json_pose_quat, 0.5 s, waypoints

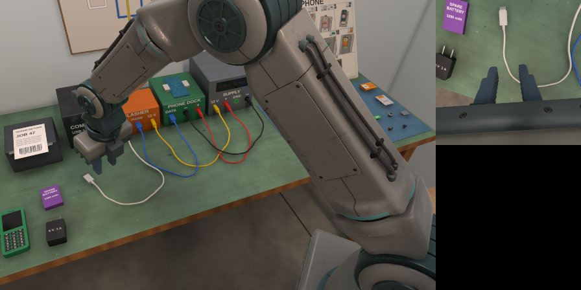R 639 -105 121, 22 -8 -97, -31 -95 0, 28. Base. Camera 217 328 718, 25 -69 -68, -92 -39 5
{"arm": {"position": [0.639, -0.105, 0.121], "rotation": [0.021, 0.980, -0.156, 0.118], "gripper": 0.028}, "base": [0.000, 0.000, 0.000]}

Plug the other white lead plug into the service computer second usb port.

{"arm": {"position": [0.717, -0.126, 0.046], "rotation": [0.023, 0.977, -0.179, 0.116]}}
